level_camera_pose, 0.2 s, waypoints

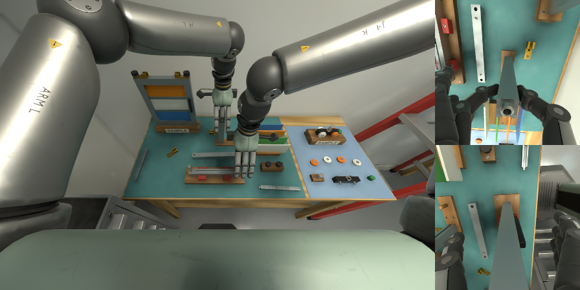R 85 459 273, 0 100 -1, 2 -1 -100, 126, tips 0 -75 145, 23 74 147, 0 74 147, -23 74 147. L 19 448 467, 0 100 0, 0 0 100, 17, tips 0 18 144, 23 -82 143, 0 -17 145, -23 -82 143. Base. Head 0 55. Camera 647, 0 82 57, 100 0 0
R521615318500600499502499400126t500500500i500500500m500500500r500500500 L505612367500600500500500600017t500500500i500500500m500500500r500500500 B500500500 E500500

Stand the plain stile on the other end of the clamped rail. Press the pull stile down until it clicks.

R522618318500600497502497400126i500501500m500499500r500501500 L505612367500600500501500600002t500472486i500503501m500541475r500503501
